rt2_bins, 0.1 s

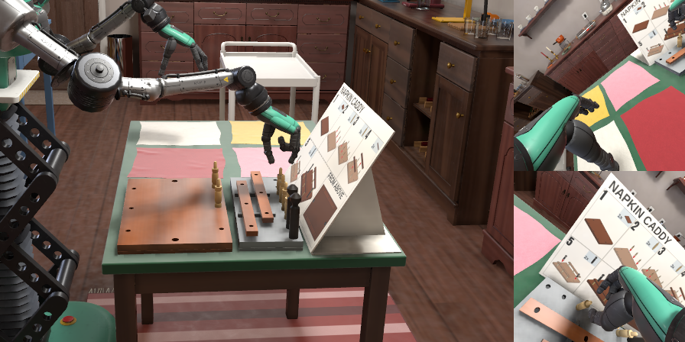R 643 -157 874, 0 -1 -100, 100 -1 0, 18, tips 15 24 124, 15 70 126, 6 44 74, -10 40 66, -21 39 59. L 418 264 990, 1 0 -100, -100 0 -1, 96, tips 15 12 123, 21 -106 124, 4 -106 125, -13 -107 122, -28 -104 102. Base. Camera 385 -1682 1406, 12 93 -34, 99 -12 3

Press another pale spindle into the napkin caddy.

0 128 128 124 128 128 128 205 128 128 128 128 128 128 128 128 128 128 128 128 128 128 128 128 128 128 128 128 128 0 128 128 128 128 128 128 128 128 128 128 128 128 128 128 128 128 128 128
